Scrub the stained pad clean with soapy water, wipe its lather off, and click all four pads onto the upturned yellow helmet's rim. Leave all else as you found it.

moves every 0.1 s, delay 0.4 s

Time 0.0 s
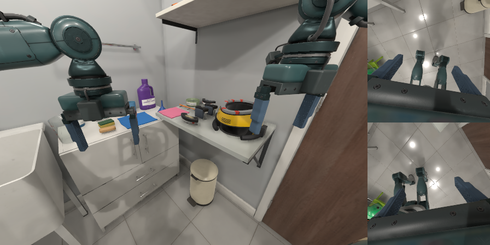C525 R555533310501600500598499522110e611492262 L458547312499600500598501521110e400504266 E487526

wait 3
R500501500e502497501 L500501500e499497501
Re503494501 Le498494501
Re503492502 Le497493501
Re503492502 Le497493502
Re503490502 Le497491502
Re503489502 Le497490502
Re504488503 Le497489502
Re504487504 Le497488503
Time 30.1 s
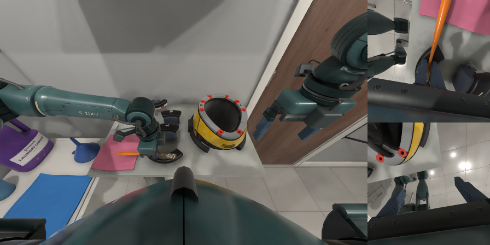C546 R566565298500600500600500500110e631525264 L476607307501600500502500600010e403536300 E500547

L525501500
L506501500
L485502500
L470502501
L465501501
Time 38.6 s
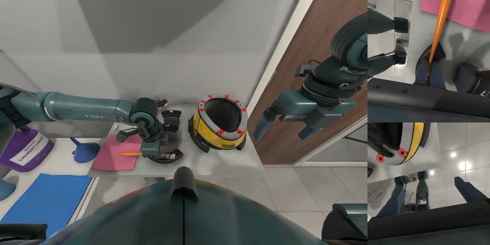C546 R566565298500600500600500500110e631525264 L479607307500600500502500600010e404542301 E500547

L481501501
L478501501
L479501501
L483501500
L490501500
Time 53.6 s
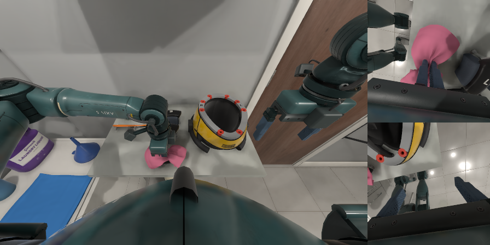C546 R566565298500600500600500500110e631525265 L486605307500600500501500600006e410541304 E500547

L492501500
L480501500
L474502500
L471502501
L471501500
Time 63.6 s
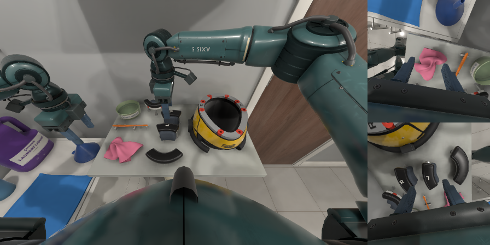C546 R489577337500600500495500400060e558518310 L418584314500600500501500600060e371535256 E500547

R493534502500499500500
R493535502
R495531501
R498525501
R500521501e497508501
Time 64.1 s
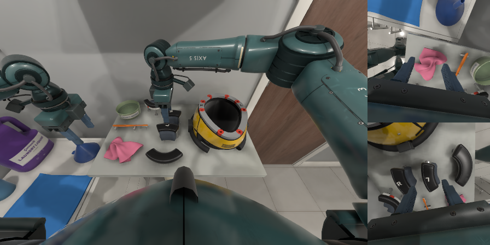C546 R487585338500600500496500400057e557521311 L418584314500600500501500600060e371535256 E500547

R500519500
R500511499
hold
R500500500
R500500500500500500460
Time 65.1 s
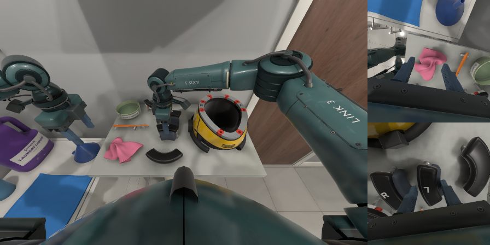C546 R486602338500600500496500400047e553530312 L418585314500600500501500600060e371536256 E500547

R500500500500500500490
hold
hold
hold
hold
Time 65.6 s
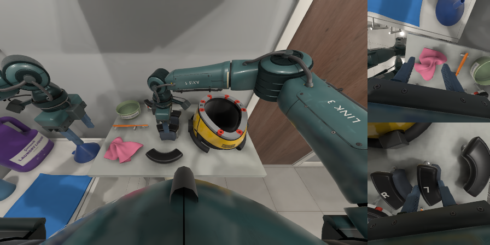C546 R486602338500600500496500400041e553530312 L418585314500600500501500600060e371536256 E500547

R500489500
R500478500
R500467500
R500460500
R500453501
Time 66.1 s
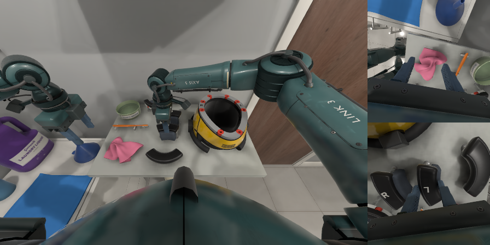C546 R486601338500600500496500400041e553530312 L418585314500600500501500600060e371536256 E500547

R501452500
R506454501500503500500
R513462503500508500500
R524473506500514500500
R533483508500518500500
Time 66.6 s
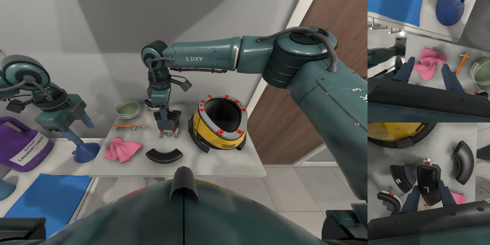C546 R486581338500600500496500400040e555521311 L418585314500600500501500600060e371536256 E500547

R542492511500523500500
R547498512500526500500e537494494
R550501512499528500500e538495492
R551500512499529500500
R551500513500528500500
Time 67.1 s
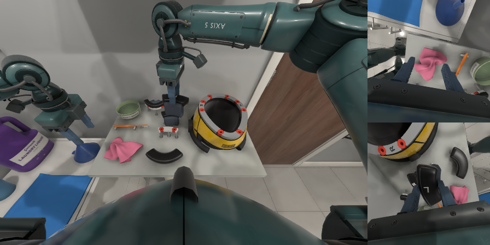C546 R498565341500600501473501404041e563512309 L418585314500600500501500600060e371536256 E500547

R550501513500528499500
R550500512500528499500
R550500512500528499500
R549500512500527500500
R546500512500526500500
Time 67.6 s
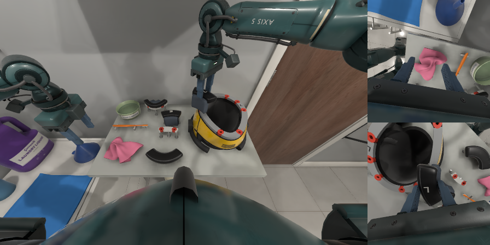C546 R525565348499600500428499430041e583510304 L418585314500600500501500600060e371535256 E500547

R538500509500521500500
R527500506500515499500
R513500503500508499500
hold
R500500500
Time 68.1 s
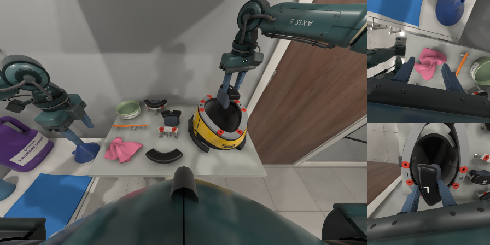C546 R550565354500600499403499474041e598512298 L418585314500600500501500600060e371536256 E500547

hold
R501501500
R506508499e505500496
R512516498
R516519498500499500500
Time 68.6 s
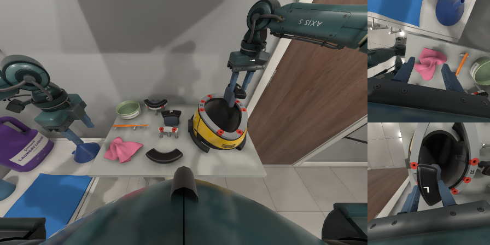C546 R556565355500600499401500484040e601512296 L418585314500600500501500600060e371536256 E500547

R516520498
R512518499
R508514499
R504512500
R502511500
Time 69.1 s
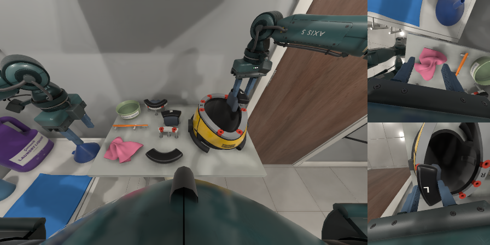C546 R561572354500600499401500483040e604514295 L418584314500600500501500600060e371535256 E500547

R501510500
R500510500
R500510500
R500512501
R500517501
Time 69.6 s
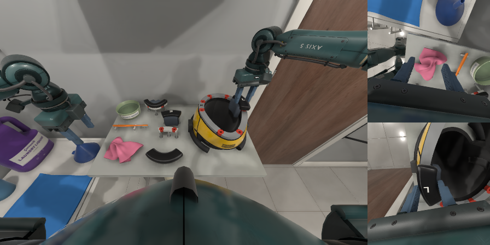C546 R564579354500600499401500483040e607517294 L418584314500600500501500600060e371535256 E500547

R500520501
R500521501
hold
hold
R500515501
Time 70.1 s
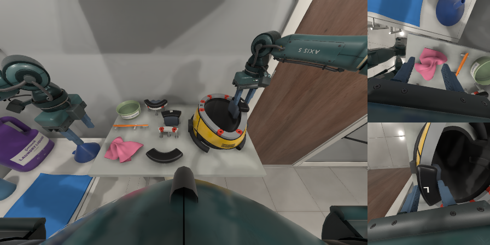C546 R564581355499600500401499483040e608519295 L418584315500600500501500600060e371536257 E500547

R500509500
R500504500
R500499500
R500498500
hold
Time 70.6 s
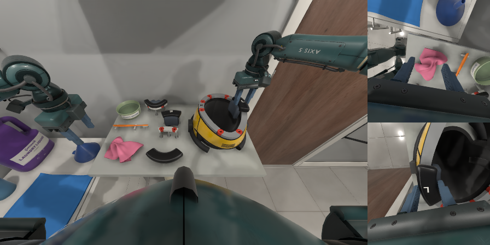C546 R564581355499600500401499483040e608519295 L418585315500600500501500600060e371536257 E500547

hold
R500498500500500499512
hold
hold
R500500500
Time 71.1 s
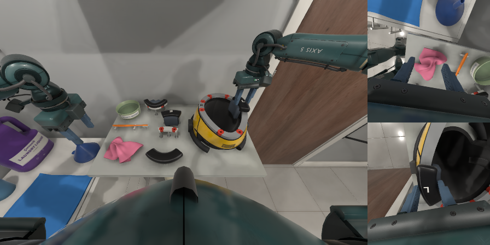C546 R564581354499600500401499483041e608519293 L418584314500600500501500600060e371535256 E500547

R500494500
R500483500
R494477500500496500500
R484478501500490500500
R470486503500484500500e481490511
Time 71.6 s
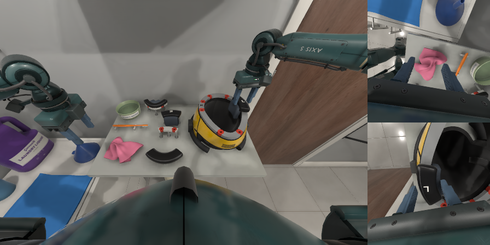C546 R564580354500600500401500483053e608518294 L418584314500600500501500600060e371535256 E500547

R459497504500478500500
R452504504500474500503
R451507504499473500500
R451506504500473500504
R450506504500473500500
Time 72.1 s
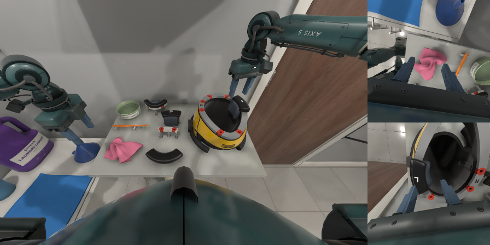C546 R555571355500600500406500466053e603514296 L418585314500600500501500600060e371536256 E500547

R450505504500473500500
R452506504500473500500
R451505504500473501500
R451505504500473501500
R452505504501474501503
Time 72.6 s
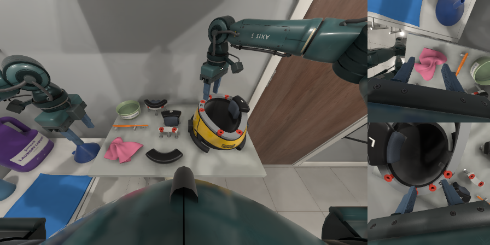C546 R528574357501600499435500424057e585516306 L418585314500600500501500600060e371536256 E500547

R454506503501474500500
R460505503500477500500
R470503502500483500500
R482502502500490501500
R492501501
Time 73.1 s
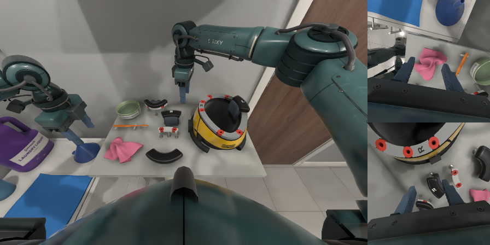C546 R502576359500600500480500402060e562520311 L418585314500600500501500600060e371536256 E500547

hold
R500500500501500500500
hold
R501500500
hold
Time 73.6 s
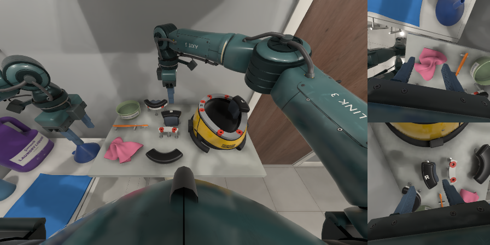C546 R491578360500600499502499400060e546524310 L418585314500600500501500600060e371536256 E500547

R499507501
R496519501
R494530501500500500497
R494535502500499500500
R495533502
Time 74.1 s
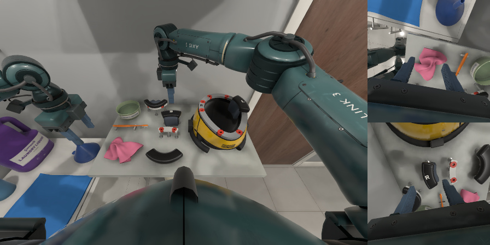C546 R491578360500600500502500400060e547523310 L418585314500600500501500600060e371536256 E500547

R497528501
R498523500
R500521500
R500516500
R500507500
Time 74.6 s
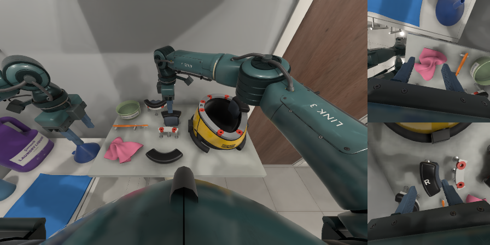C546 R488594361500600500503500400057e543532311 L418585314500600500501500600060e371536256 E500547

hold
hold
R500500500500500500460
R500500500500500500460
R500500500500500500460
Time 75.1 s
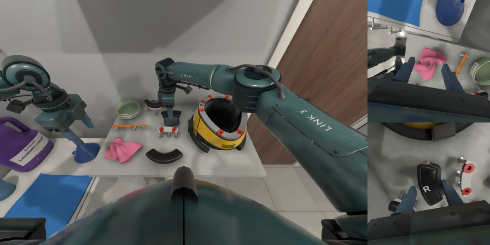C546 R488602361500600500503500400057e542537311 L418585314500600500501500600060e371536256 E500547

R500500500500500500460
R500500501500500500490
R500500500500500500490
R500500500500501500490
hold
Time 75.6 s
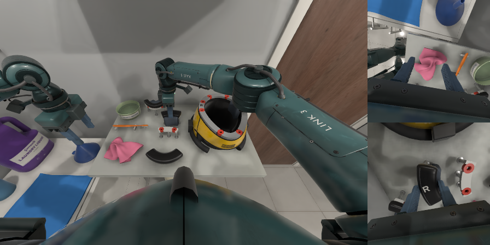C546 R488602361500600500503500400041e542537311 L418585314500600500501500600060e371536256 E500547

R500500501500500500500
hold
hold
hold
hold
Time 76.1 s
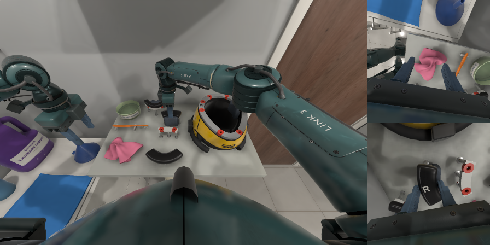C546 R488602361500600500503500400041e542537311 L418585314500600500501500600060e371536256 E500547

R500489500
R500477500
R500466500
R500459500
R500453500
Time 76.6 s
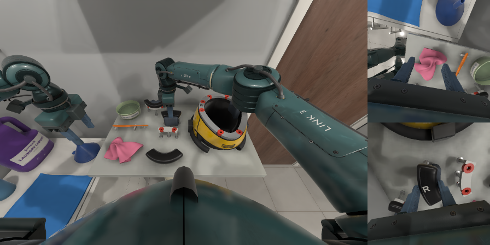C546 R488601361500600500503500400041e542537311 L418585314500600500501500600060e371536256 E500547

R501451499500499500500
R505455498500495500500
R511464498499490500500
R519475497499483500500e518483500
R527485496500477500500
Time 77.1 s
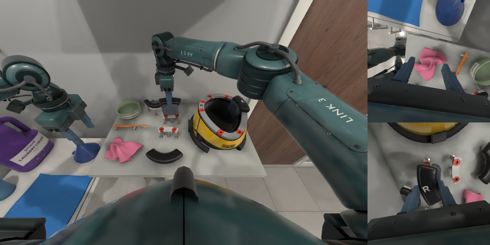C546 R488580361500600500503500400041e543527310 L418585314500600500501500600060e371536256 E500547

R533493495500472500500
R537498495500469500500
R537501495499468499500
R537501494499467499500
R537501494499467500500
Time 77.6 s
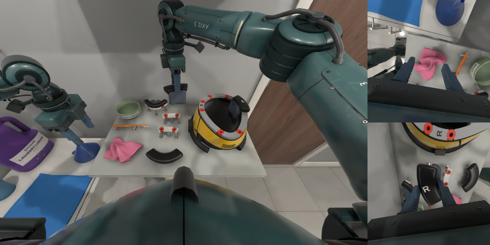C546 R498565359500600500532501405041e551517310 L418585314500600500501500600060e371536256 E500547

R538501494500467500500
R537501494500468500500
R534500495499469499500
R527500496499475499500
R519500497500483500500
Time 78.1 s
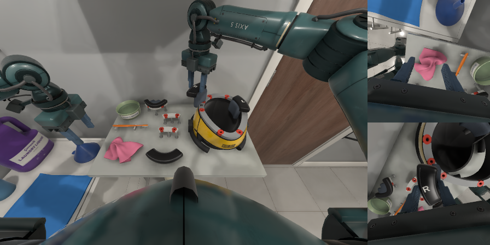C546 R518565356500600500581500441041e573517309 L418585314500600500501500600060e371536256 E500547

R510500498500491500500
hold
hold
hold
R493508501
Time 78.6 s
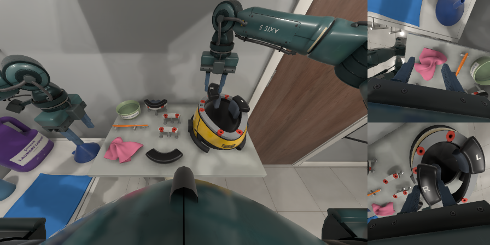C546 R532565354500600501598500482041e588518305 L418585314500600500501500600060e371536256 E500547

R486516501
R483520501
R484519501
R488517500
R493514500
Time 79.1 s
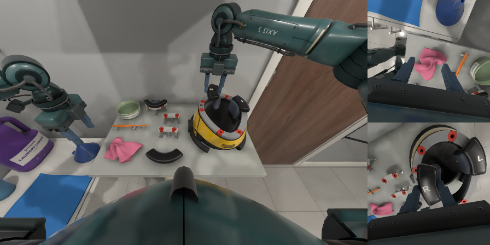C546 R530568354500600500599500483041e588519306 L418585314500600500501500600060e371536256 E500547

R496511500e498502501
R498511500e498501501
R499510500
R500510500
R500510501
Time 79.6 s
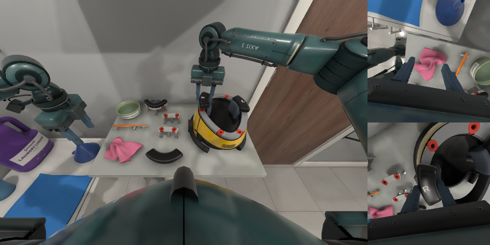C546 R524577354500600500599500483041e583523308 L418585314500600500501500600060e371535256 E500547

R500512501
R500517501
R500521501
hold
R500521501
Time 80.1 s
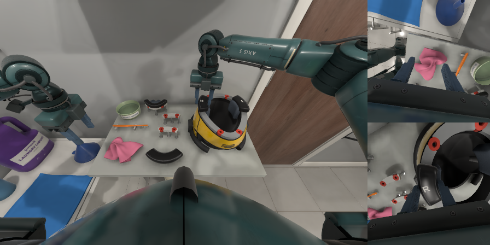C546 R524581354499600500599501483041e583525309 L418584315500600500501500600060e371536257 E500547

hold
hold
R500515501
R500509501
R500503500
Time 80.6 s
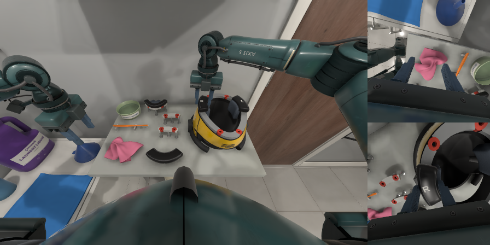C546 R524581355500600501599500483040e583525309 L418585315500600500501500600060e371536257 E500547

R500499500
R500498500
hold
hold
R500498500499500500512
